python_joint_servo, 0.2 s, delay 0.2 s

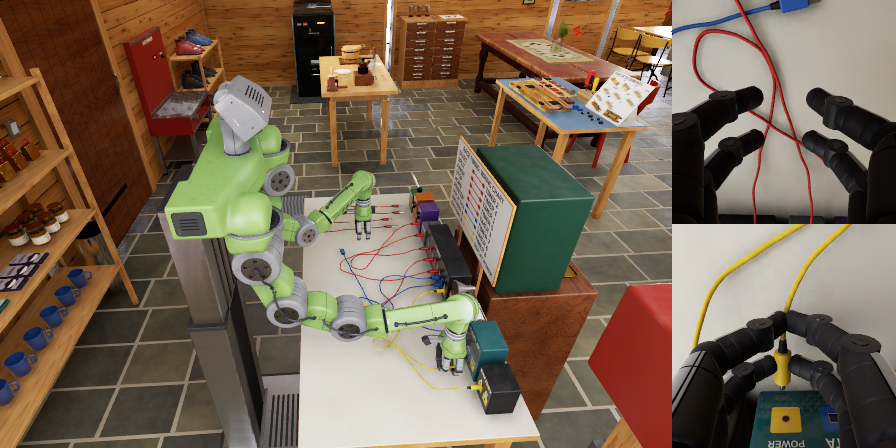R joints 1 18 34 48 135 127 45, 588 -205 844, -3 0 -100, 1 100 0, 0, tips 18 -2 147, 18 6 148, -18 10 145, -18 -13 145. L joints 34 -17 61 72 66 -155 -57, 399 412 903, 0 0 -100, 0 100 0, 30, tips 18 23 147, 18 -23 147, -18 -23 147, -18 23 147. Torso joints 728. Base. Camera 238 -949 1918, 3 82 -57, 100 -6 -3
right.servo_j([0.016, 0.319, 0.593, 0.829, 2.357, 2.215, 0.777])
right.gripper.move(0.000)
right.move_thumb(0.018, -0.002, 0.147)
right.move_index(0.018, 0.006, 0.148)
right.move_middle(-0.018, 0.010, 0.145)
right.move_ring(-0.018, -0.013, 0.145)
left.servo_j([0.593, -0.299, 1.057, 1.259, 1.159, -2.713, -1.003])
left.gripper.move(0.030)
left.move_thumb(0.018, 0.023, 0.147)
left.move_index(0.018, -0.023, 0.147)
left.move_middle(-0.018, -0.023, 0.147)
left.move_ring(-0.018, 0.023, 0.147)
torso.move(0.728)
base.move(0.000, 0.000, 0.000)

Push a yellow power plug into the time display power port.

right.servo_j([0.012, 0.501, 0.467, 0.711, 2.415, 2.115, 0.797])
right.move_thumb(0.019, 0.033, 0.120)
right.move_index(0.018, -0.043, 0.104)
right.move_middle(-0.018, -0.035, 0.110)
right.move_ring(-0.018, 0.033, 0.111)
left.servo_j([0.594, -0.301, 1.058, 1.260, 1.160, -2.714, -1.003])
